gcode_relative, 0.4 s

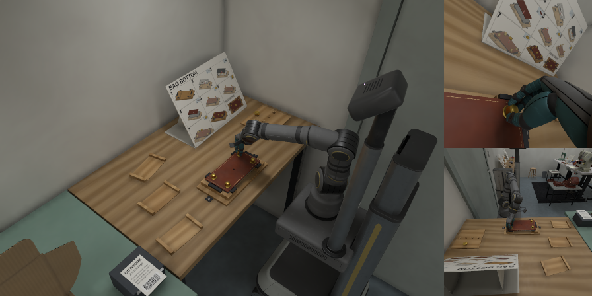R 426 100 57, -1 1 -100, 79 -61 -1, 8, tips 11 29 104, 21 49 105, 5 50 105. Base. Camera -179 1008 1006, 46 -60 -65, -79 -62 1

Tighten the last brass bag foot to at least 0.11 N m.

G91 G1 X-0.6 Y0.3 Z0.2 A-0.2 B0.2 C-46.9 S0.0
M100 (thumb) 1.3 -0.3 -0.2
M100 (index) -0.8 -1.0 -0.1
